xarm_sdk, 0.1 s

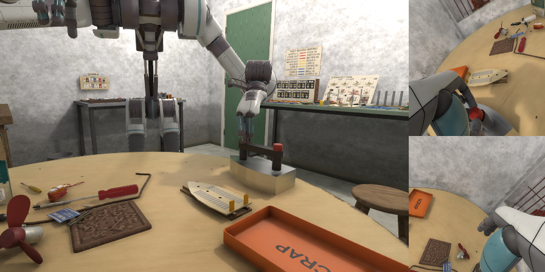R 613 -211 423, 0 0 -100, 100 0 0, 119, tips 21 -14 152, 30 130 154, 6 130 155. L 547 262 113, -1 0 -100, -86 52 1, 9, tips 24 -36 133, 27 -78 135, 9 -54 82. Base. Camera 1235 -54 291, -95 25 -21, 25 97 0
right.set_servo_cartesian([613.0, -211.1, 423.1, 180.0, 0.1, 90.0])
right.set_gripper_position(850)
right.move_thumb(21.3, -13.6, 151.9)
right.move_index(30.0, 129.6, 153.6)
right.move_middle(5.7, 130.3, 154.5)
left.set_servo_cartesian([547.1, 261.8, 112.8, 179.4, -0.5, -121.1])
left.set_gripper_position(68)
left.move_thumb(23.8, -36.1, 132.6)
left.move_index(26.6, -78.0, 135.3)
left.move_middle(8.9, -53.9, 82.3)
base.move(0.0, 0.0, 0.0)

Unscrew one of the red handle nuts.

right.set_servo_cartesian([612.9, -211.7, 422.6, 180.0, 0.1, 90.0])
left.set_servo_cartesian([544.2, 261.7, 112.8, 179.8, 0.0, -94.6])
left.set_gripper_position(0)
left.move_thumb(25.0, -40.6, 130.7)
left.move_index(27.4, -72.5, 133.3)
left.move_middle(8.9, -53.7, 80.2)
